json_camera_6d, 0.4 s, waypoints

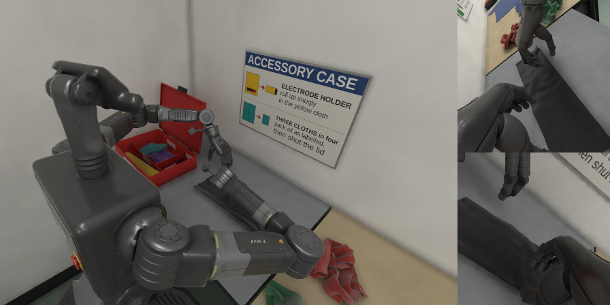R 17 196 918, -12 80 59, 63 -39 66, 35, tips 15 22 125, 21 71 125, 4 72 125, -12 72 122, -28 75 110. L -54 53 1031, -12 80 59, -74 -47 48, 79, tips 14 1 124, 21 -94 125, 4 -94 126, -13 -94 122, -28 -96 107. Base. Camera 1559, 5 -83 -55
{"right": {"position": [0.017, 0.196, 0.918], "rotation": [-0.764, -0.449, 0.463, 0.635, -0.394, 0.664], "gripper": 0.035, "thumb": [0.015, 0.022, 0.125], "index": [0.021, 0.071, 0.125], "middle": [0.004, 0.072, 0.125], "ring": [-0.012, 0.072, 0.122], "little": [-0.028, 0.075, 0.110]}, "left": {"position": [-0.054, 0.053, 1.031], "rotation": [-0.661, 0.379, -0.648, -0.740, -0.473, 0.478], "gripper": 0.079, "thumb": [0.014, 0.001, 0.124], "index": [0.021, -0.094, 0.125], "middle": [0.004, -0.094, 0.126], "ring": [-0.013, -0.094, 0.122], "little": [-0.028, -0.096, 0.107]}, "base": [0.000, 0.000, 0.000]}

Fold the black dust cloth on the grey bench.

{"right": {"position": [-0.013, 0.221, 0.966], "rotation": [-0.752, -0.398, 0.526, 0.658, -0.391, 0.644], "gripper": 0.034, "thumb": [0.015, 0.022, 0.124], "index": [0.021, 0.071, 0.125], "middle": [0.004, 0.071, 0.125], "ring": [-0.013, 0.073, 0.122], "little": [-0.028, 0.074, 0.110]}, "left": {"position": [-0.054, 0.053, 1.032], "rotation": [-0.661, 0.379, -0.648, -0.740, -0.473, 0.478], "gripper": 0.080, "thumb": [0.015, 0.000, 0.124], "index": [0.021, -0.093, 0.125], "middle": [0.004, -0.094, 0.126], "ring": [-0.013, -0.094, 0.122], "little": [-0.027, -0.095, 0.107]}, "base": [0.000, 0.000, 0.000]}
